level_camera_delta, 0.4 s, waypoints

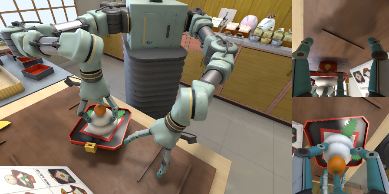R -146 381 366, 0 100 0, 68 0 73, 70, tips 0 -43 146, 20 25 144, -52 12 145. L 37 449 270, -37 93 4, 38 19 -91, 142, tips 0 82 147, 71 -41 147, -73 -42 145. Base. Camera 515, 3 63 78, 100 -5 0

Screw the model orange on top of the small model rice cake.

R512499508501519499485t501532489i471482482m545476483 L503504497500500500500t500500500m502501501 B500500500
